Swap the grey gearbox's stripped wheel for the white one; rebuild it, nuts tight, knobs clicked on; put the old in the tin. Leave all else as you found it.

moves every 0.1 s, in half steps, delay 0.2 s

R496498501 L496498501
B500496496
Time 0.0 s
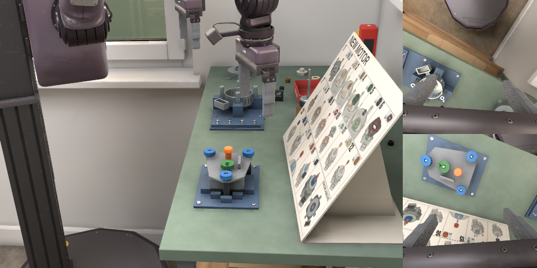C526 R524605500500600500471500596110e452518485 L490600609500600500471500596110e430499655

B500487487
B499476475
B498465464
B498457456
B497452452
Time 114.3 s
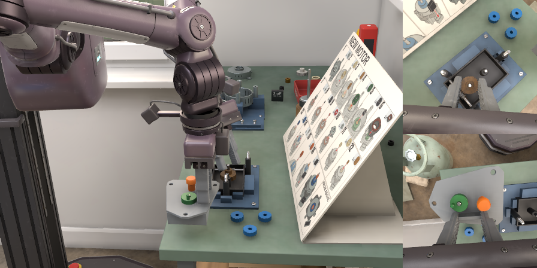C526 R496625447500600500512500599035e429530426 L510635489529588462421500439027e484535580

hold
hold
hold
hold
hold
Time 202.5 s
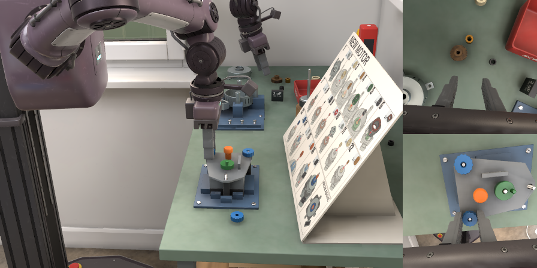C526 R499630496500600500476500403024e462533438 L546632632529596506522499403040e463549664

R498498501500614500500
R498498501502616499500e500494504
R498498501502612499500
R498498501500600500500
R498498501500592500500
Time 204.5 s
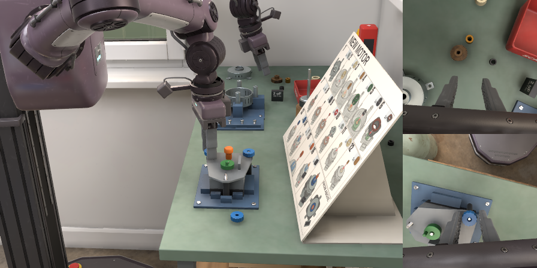C526 R499630496500600499480501598030e462533438 L546632632529596506522499403040e463549664

R501452487500474500500e479474501
R505462473500456500500e474474499
R511478449500436500500
R517492430498422501500e465488487
R519498418498414501500e467488491
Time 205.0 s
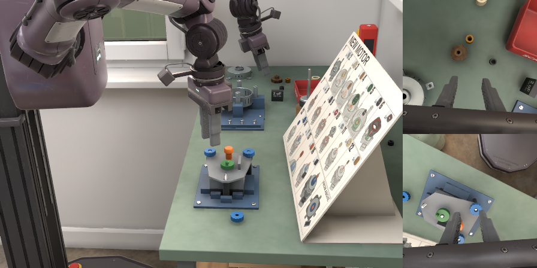C526 R501620491500600500454500589031e456529436 L545632632529596506522499403040e463549664

R521498418500412500500
R521498418500412500500
R519500418499410498500
R518506421497410499500
R518516427497414499500
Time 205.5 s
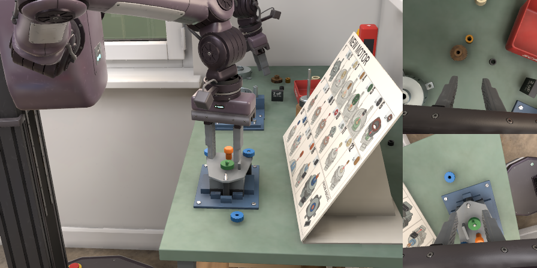C526 R507620469499600501404499526040e446528432 L546632632529596506522499403040e463549664

R514540446499424498500
R507560466499436498500
R501558485497456499500
R499544496498474501500
R498524501
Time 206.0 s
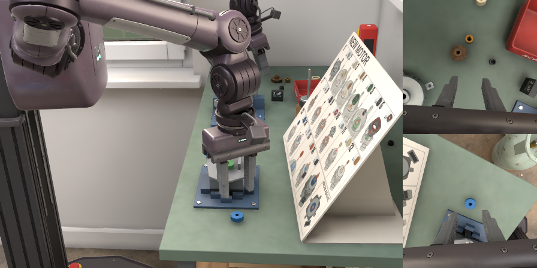C526 R511630454500600500410500457040e445530430 L546632632529596506522500403040e463549664

R498506501499498498500
hold
hold
R496516500500500500493
R496536500
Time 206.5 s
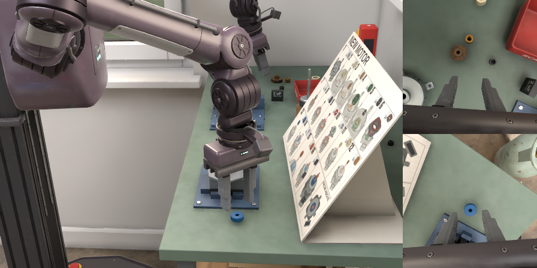C526 R511635454500600500413500450040e448531431 L545632632529595506522500403040e463549664

R496538500
R498526501
R497512499
R498502501500500500467
R498498501
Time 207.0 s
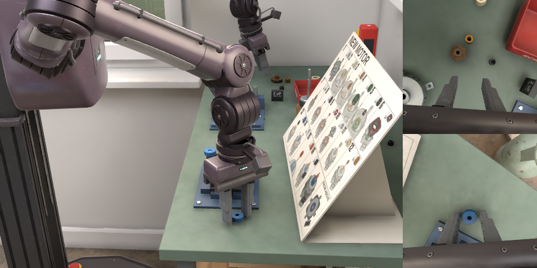C526 R510643454500600500413499450033e450534430 L546632632529596506522500403040e463549664

hold
hold
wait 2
R498478501500478500500
R498454501500452500500
R496434501500430500500
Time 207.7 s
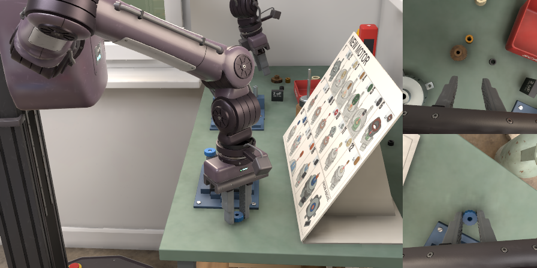C526 R510643454499600500415499448023e451534430 L546632632529596506522500403040e463549664

R496426501500414500500
R496432506500408500500
R495444510500408500500e489466521
R494460517500406500500
R493472522500406500500
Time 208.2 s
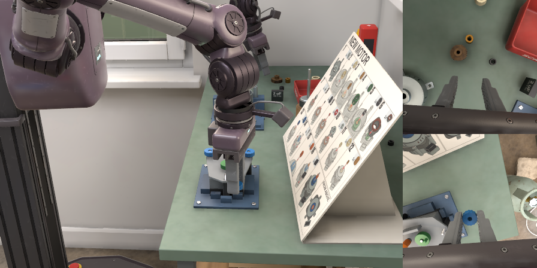C526 R510625455500600500474500404023e445524434 L545632632529595506522499403040e463549664

R492482524500406500500e504484516
R491490529501406502500e507494506
R490494531501406502500e509502501
R490498529500408500500e509502501
R490500531500408500500e510498505
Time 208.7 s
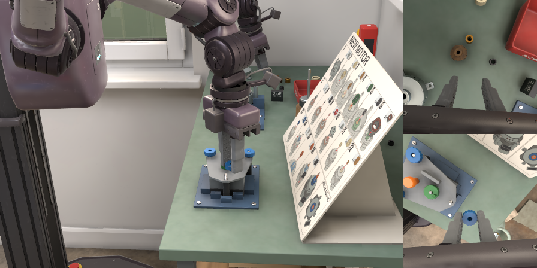C526 R509619462500600500560500420023e443518438 L546632632529596506522499403040e463549664

R490502531500406500500e514502503
R491510527500408500500e515502505
R493520522502414499500e518506504
R494526513500432500500e519516495
R497528503500452500500e520516497
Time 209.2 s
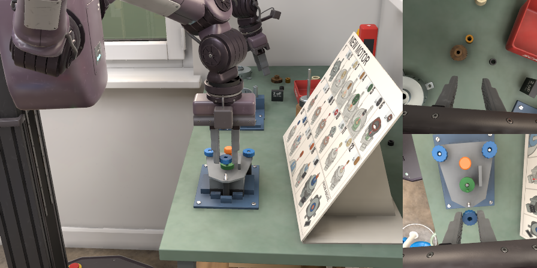C526 R506621470500600500600500497023e445518439 L545632632529596506522499403040e463549664

R497518499500474500500
hold
R498498501
hold
R498500501500496500500
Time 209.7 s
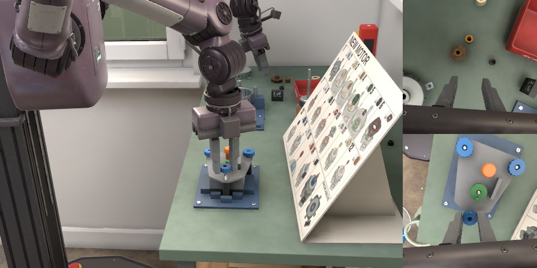C526 R506626471500600500596500527023e447521438 L546632632529596506522499403040e463549664

R499502498500482500500
R499504498500470500500
R499504498500472500500
R497506499500480500500
R498510501500488500500
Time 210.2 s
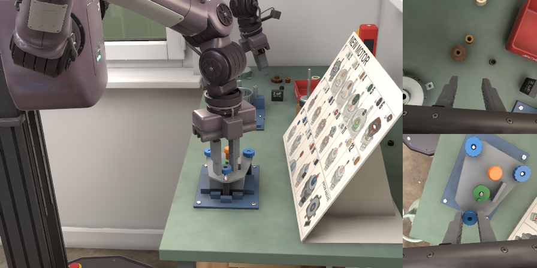C526 R506627471500600500591500542023e448520439 L546632632529596506522499403040e463549664

R498512501
hold
R497502499500510500500
R497500499500550500500
R497500499500594500500
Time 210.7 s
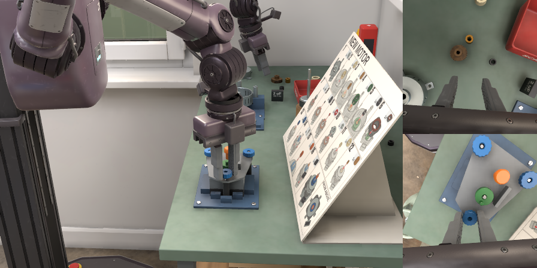C526 R506629471500600500588500548023e449520439 L546632632529596506522499403040e463549664

R497500499500612500500
R498500501500614500500
R498500501499616498500e505524483
R498500501499616498500
R497500499500616500500
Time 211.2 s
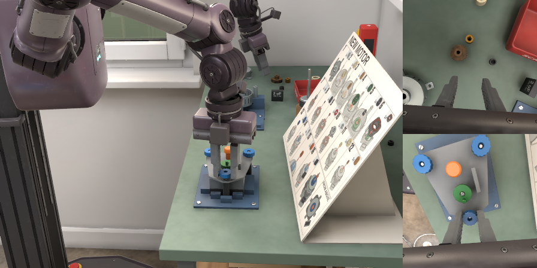C526 R506629471500600500591500459023e449525436 L546632632529596506522499403040e463549664

R497500499500616500500
R498500501499616498500
R498500501499616498500
R498500501500616500500e507520491
R497500499500614500500
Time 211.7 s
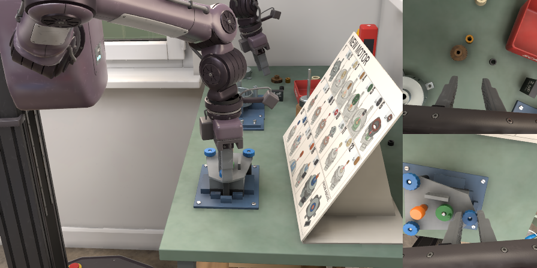C526 R506629471500600500502500400023e449530432 L546632632529596506522499403040e463549664

R497500499500614500500
R497500499500616500500
R497500499500616500500
R497500499500616500500
R497500499500616500500e506498504
